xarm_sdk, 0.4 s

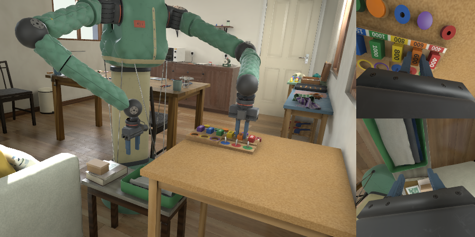R 567 -224 641, 0 0 -100, 56 -83 0, 60. L 926 121 796, 0 0 -100, 82 57 0, 21. Base. Camera 1693 -609 1151, -84 47 -28, 47 88 5
right.set_servo_cartesian([566.6, -223.8, 640.8, -179.9, -0.1, 34.4])
right.set_gripper_position(461)
left.set_servo_cartesian([926.4, 121.0, 795.9, 179.9, 0.1, 124.7])
left.set_gripper_position(164)
base.move(0.0, 0.0, 0.0)

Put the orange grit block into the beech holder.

left.set_servo_cartesian([926.2, 120.8, 796.1, 180.0, 0.1, 124.7])
left.set_gripper_position(280)
